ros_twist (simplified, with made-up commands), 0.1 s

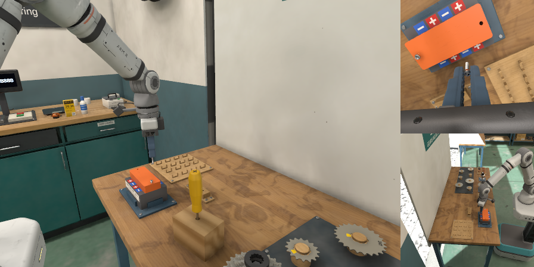R 480 310 145, 0 0 -100, 21 98 0, 8. Camera 319 -433 446, 39 87 -31, 91 -42 -3

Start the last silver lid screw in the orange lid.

twist: {linear: {x: -0.108, y: 0.087, z: -0.012}, angular: {x: -0.03, y: 0.00, z: 1.82}}
gripper: {position: 0.000}
